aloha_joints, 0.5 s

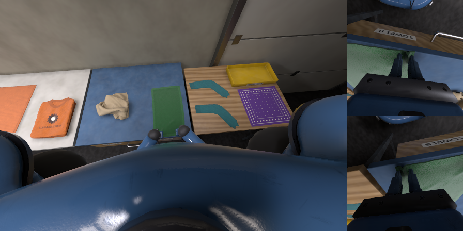R joints -34 -18 94 -8 -65 37, 320 -91 818, 24 0 -97, 1 100 0, 20. L joints -33 -19 95 -8 -65 36, 314 96 818, 24 0 -97, 0 100 0, 20. Torso joints 838. Base. Head -6 67. Camera 87 -6 1739, 38 -4 -92, -11 -99 0
[-0.585, -0.328, 1.658, -0.146, -1.136, 0.631, 0.21, -0.587, -0.309, 1.644, -0.147, -1.138, 0.640, 0.22, 0.838, 0.000, 0.000, 0.000, -0.106, 1.174]

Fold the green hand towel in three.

[-0.610, -0.315, 1.639, -0.154, -1.132, 0.660, 0.06, -0.612, -0.295, 1.626, -0.155, -1.138, 0.668, 0.06, 0.838, 0.000, 0.000, 0.000, -0.106, 1.174]
